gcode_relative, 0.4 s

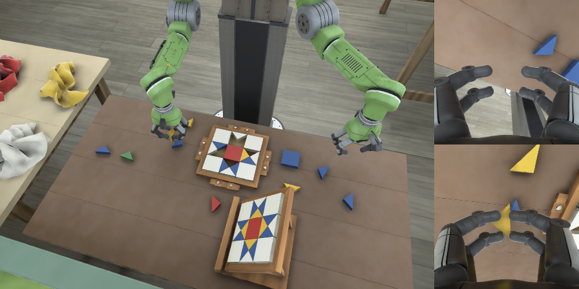R 429 -171 57, 0 -1 -100, -14 99 -1, 10, tips 19 -15 131, 18 11 130, -18 11 131, -18 -12 131. L 351 421 79, 0 0 -100, 39 -92 0, 39, tips 18 27 131, 18 -28 131, -18 -28 130, -18 28 131. Base. Camera 950 181 914, -51 -18 -84, -27 96 -4

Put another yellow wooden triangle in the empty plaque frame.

T1 G91 G1 X1.3 Y88.0 Z3.8 A0.0 B0.0 C-4.3 S0.0
T1 M100 (middle) 0.0 -1.0 -1.0
T1 M100 (ring) 0.0 0.5 -1.0
T2 G91 G1 X0.0 Y0.0 Z0.0 A0.0 B0.0 C0.0 S39.6
